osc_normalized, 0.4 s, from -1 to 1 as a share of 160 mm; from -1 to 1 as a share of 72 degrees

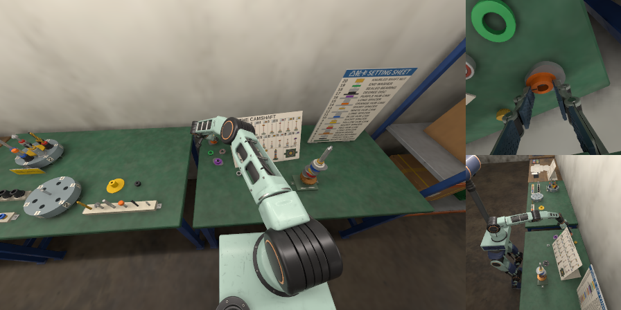R 767 221 33, 54 -21 -82, 36 93 0, 35. Base. Camera -4 131 805, 62 -4 -78, -6 -100 0

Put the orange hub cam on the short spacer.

[-0.106, 0.018, 0.335, 0.000, 0.000, 0.000, 1.00, 0.000, 0.000, 0.000]
